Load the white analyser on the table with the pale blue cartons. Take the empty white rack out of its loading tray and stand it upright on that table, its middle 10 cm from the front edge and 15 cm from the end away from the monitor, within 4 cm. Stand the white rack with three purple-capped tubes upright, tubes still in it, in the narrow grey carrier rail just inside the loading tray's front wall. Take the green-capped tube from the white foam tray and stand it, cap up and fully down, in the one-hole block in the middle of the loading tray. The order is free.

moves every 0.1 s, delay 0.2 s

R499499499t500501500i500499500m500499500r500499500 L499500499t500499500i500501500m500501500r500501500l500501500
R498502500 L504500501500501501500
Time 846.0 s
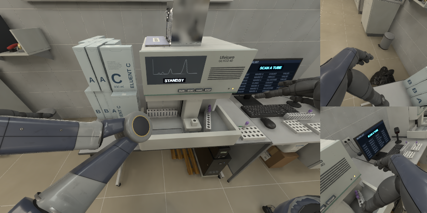C539 R583545324469556577590492542096t515488623i521606624m504606625r487607622l472604602e623572245 L396561310502564577599489506096t515512623i521394624m504394625r487393622l472396602e476567305

R497505502500502500500i500498501 L512500505499503504500i500503501
R496511506499503501500t500502501m500497500r500498500l500498501 L524502512498506508500t500498501m500503500r500503500l500501501
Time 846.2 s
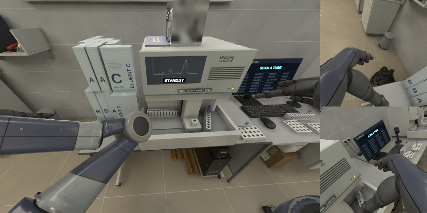C539 R583545325469556577590492542096t515489623i521604624m504606625r487606622l472604602e623572245 L397561310502564576599489506096t515511623i521396624m504394625r487394622l472397603e477568304

R494517509498504501500t500503501i500498501m500499500r500499500l500499500 L537504518497509511500t500497501i500503501m500501500r500501500l500503502
R493521512498505501500t500506502i500497501r500496500l500497502 L544508519496511512500t500495501i500504500m500505500r500505500l500502502
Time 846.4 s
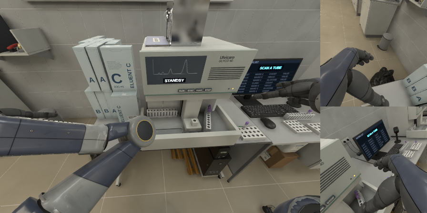C539 R582548327471557577592494539096t515490623i521604625m504604625r488605622l472603603e623572247 L404562314502566575600497500096t515510624i521397625m504396625r487396622l472397603e481574301

R493521513498505501500t500510502i500495501m500499500r500494500l500496502e499496512 L544512517496511513500t500493501i500502500m500501500r500506500l500504502
R493521513497505502500t500504500i500497500m500496500r500497500l500499501e500497512 L542515515496511512500t500483503i500507502m500504501r500506500l500503502
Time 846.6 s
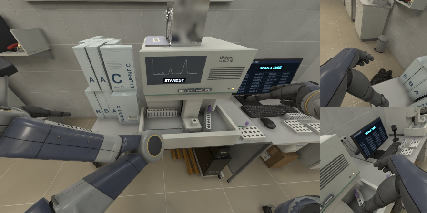C539 R581552329473558577593495537096t515492624i521603625m504604625r488604622l472603603e623572249 L411563317501568573600505494095t515508624i521399626m504397625r488396622l472399604e488585294

R492522512497505502500t500502500i500496500m500495500r500496500l500499501e499499515 L540518513497512511500t500497500i500502500m500501500r500505500l500503502
R492522513498504502500t500500499i500497499m500495500r500496500e498502515 L539521512497512511500t500491501i500506501m500504500r500504500l500502501
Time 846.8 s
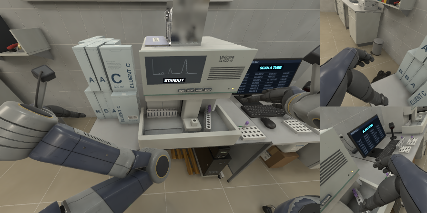C539 R580557332475559577594497533088t515498625i521599626m504603625r488600622l472600605e622571252 L421566321500571571598514485088t515502625i521401626m504398625r488401622l472402606e491597285

R493522514498504502500t500502500i500496500m500495500r500495500l500497501e498503515 L538523512497512511500t500504499i500499499r500504500l500503501
R494522514498504502500t500503500i500496500m500495500r500495500l501494503e497503515 L537524512497513510500t500501499i500501499m500504500r500505500l500504502
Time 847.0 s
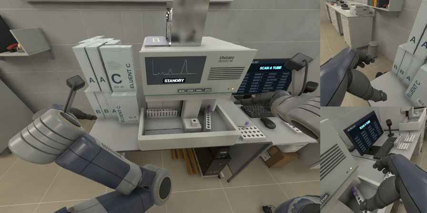C539 R578562335477560577595499530086t515497625i521597626m504599625r488598622l472601604e622571255 L430571324500573569595522476081t515498626i521404626m504400626r488404622l472403606e492608275

R493522513498504502500t500503500i500496500m500495500r500496500l501494503 L536526512497513510500t500502499i500502499m500505500r500505500
R493523513497504502500t500503500i500496500m500495500r500496500l500494503 L536528512497513510500i500508500m500510500r500505500l500504502
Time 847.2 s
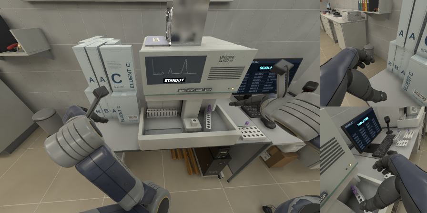C539 R577568339478561576596501527082t515499625i521595626m504596625r488595622l472598605e621572259 L438576327501574567590529467081t515499625i521404626m504402625r488406622l472406607e488617266

R493523514497504502500t500503500i500496500m500495500r500496500l500497501 L537528513497514510500t500497500i500505500m500505500r500505500l500504501
R493523514498504502500t500503500i500496500m500495500r500495500l500496502 L537528516497514511500i500505500m500505500r500505500l500504501
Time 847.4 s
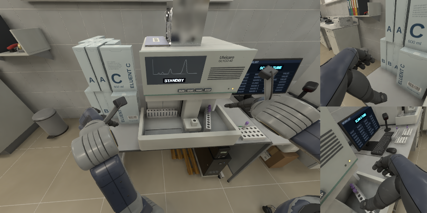C539 R576573342479562576597503524077t515501625i521592626m504593625r488593622l473594607e620573263 L446583330501576565583535457077t515499625i521408625m504407625r488409622l472407608e483625257

R493523513498505502500t500503500i500496500m500495500r500496500l500497501e494504517 L536527518497515511500t500496500i500504500m500505500r500505500l500504500
R493523513498505502500t500503500i500496500m500495500r500496500l500497501e494503518 L535525519497515510500t500492500i500504500r500505500l500501499e484510486
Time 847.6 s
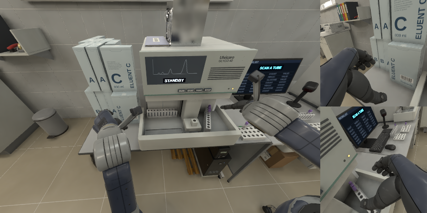C539 R574578345480563575598505521073t515502625i521589626m504590625r488590622l473591609e619575266 L455589334501578563575541448072t515497625i521411626m504410625r488413622l473413610e476630251

R493524513498505501500t500503500i500496500m500495500r500496500l500497500e491506519 L534522520498515510500t500492500i500504500m500505500r500504500l500499499
R493525513497506501500t500503500i500495500m500495500r500495500l500495500e490507521 L534520522498515510500t500492500i500504500m500505500r500504500
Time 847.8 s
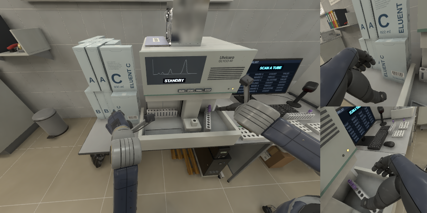C539 R573584348482564575598507517068t515504625i521587626m504587625r488587622l472589609e618576270 L463595338502579561565545439066t515494625i521414626m504414625r488416622l473416611e472633248

R492524513497507501500t500504500i500496500m500496500r500496500e490506522 L533518524498515510500t500498500i500504500m500505500r500503500l499498498
R491525512498507501500t500508500i500495500m500495500r500496500l500496500 L532516526498516510500t500497500i500504500m500505500r500504500l499502498
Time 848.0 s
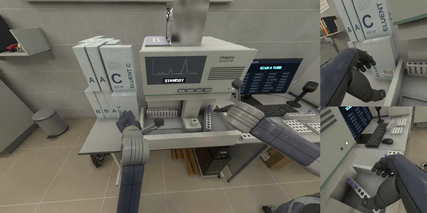C539 R572589351485565574599508513064t515506625i521584625m504584625r488585622l473586609e616577275 L471600343502581559554549431058t515489625i521416626m504416625r488418622l474417611e471634247

R491525512498508500500t500508500i500496500m500498500r500495500l500495500 L532514528498516510500t500497500i500505500m500505500l499493498
R491525512498508500500t501518498i500490499m500494499l500496500 L531511529498515509500i500505500m500505500r500504500
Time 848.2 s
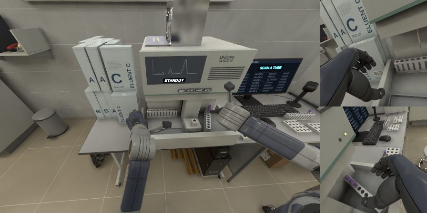C539 R570596355490567574599509506056t515510625i521581626m504581625r488582622l473583609e613579279 L480604350503582557538552423053t515488625i521419626m504420626r488421622l473418609e471633249

R491525511498508500500t500503500i500496500m500496500r500496500l500497500e483509521 L530510530498515509500t500496500i500505500
R492521508498508500500t500502500i500498500m500498500e487507517 L525507526499513508500t500496500
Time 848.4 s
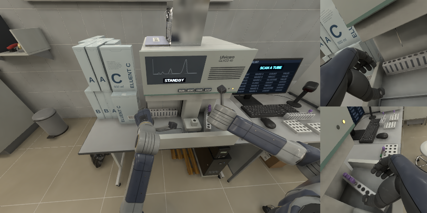C539 R569601357493568573600509501048t516516625i521578625m504580625r488579622l473580609e609582284 L485607355503583555528552419049t515486625i521422626m504422626r488422622l472411609e473632252

R494515505499506500500m500499500 L517503518500509506500t500493499i500504500m500502500l500501500
R496508502m500499500 L509500509501505503500t500500499i500501500m500501500l500504501
